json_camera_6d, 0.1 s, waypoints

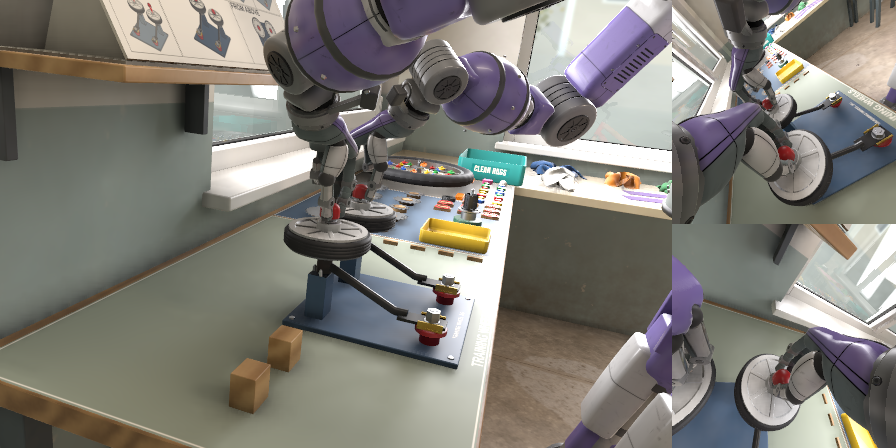R 42 -55 878, -10 96 27, -69 -26 68, 18, tips 15 30 124, 24 62 125, 6 64 125, -10 42 56. L -6 -21 739, -10 96 26, -33 22 -92, 18, tips 16 -30 124, 23 -62 125, 5 -64 125, -10 -42 57. Base. Camera 349, 10 -96 -27
{"right": {"position": [0.042, -0.055, 0.878], "rotation": [-0.719, 0.115, -0.685, -0.687, -0.262, 0.677], "gripper": 0.018, "thumb": [0.015, 0.030, 0.124], "index": [0.024, 0.062, 0.125], "middle": [0.006, 0.064, 0.125], "ring": [-0.010, 0.042, 0.056]}, "left": {"position": [-0.006, -0.021, 0.739], "rotation": [0.936, 0.184, -0.299, -0.335, 0.216, -0.917], "gripper": 0.018, "thumb": [0.016, -0.030, 0.124], "index": [0.023, -0.062, 0.125], "middle": [0.005, -0.064, 0.125], "ring": [-0.010, -0.042, 0.057]}, "base": [0.000, 0.000, 0.000]}

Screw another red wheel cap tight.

{"right": {"position": [0.042, -0.055, 0.878], "rotation": [-0.833, 0.071, -0.548, -0.543, -0.285, 0.789], "gripper": 0.004, "thumb": [0.019, 0.058, 0.113], "index": [0.021, 0.048, 0.120], "middle": [0.006, 0.053, 0.120], "ring": [-0.010, 0.042, 0.057]}, "left": {"position": [-0.007, -0.022, 0.741], "rotation": [0.857, 0.219, -0.467, -0.506, 0.185, -0.843], "gripper": 0.004, "thumb": [0.018, -0.055, 0.114], "index": [0.021, -0.047, 0.120], "middle": [0.005, -0.050, 0.120], "ring": [-0.010, -0.042, 0.057]}, "base": [0.000, 0.000, 0.000]}
